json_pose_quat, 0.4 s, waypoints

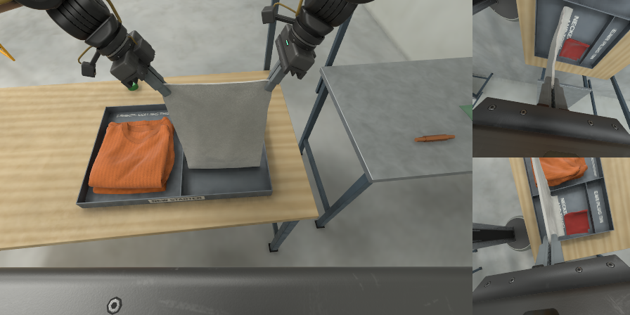R 570 -82 434, -3 42 -91, 100 7 0, 3. L 554 170 434, 3 -48 -88, 100 6 0, 3. Base. Head 0 58. Camera 119 0 820, 53 0 -85, 0 -100 0
{"right": {"position": [0.570, -0.082, 0.434], "rotation": [0.158, -0.666, -0.714, -0.149], "gripper": 0.003}, "left": {"position": [0.554, 0.170, 0.434], "rotation": [0.181, 0.663, 0.706, -0.169], "gripper": 0.003}, "base": [0.000, 0.000, 0.000], "head": [-0.002, 1.012]}

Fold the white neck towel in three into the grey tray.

{"right": {"position": [0.568, -0.082, 0.432], "rotation": [0.158, -0.667, -0.713, -0.150], "gripper": 0.000}, "left": {"position": [0.550, 0.170, 0.432], "rotation": [0.183, 0.661, 0.708, -0.168], "gripper": 0.000}, "base": [0.000, 0.000, 0.001], "head": [-0.002, 1.006]}
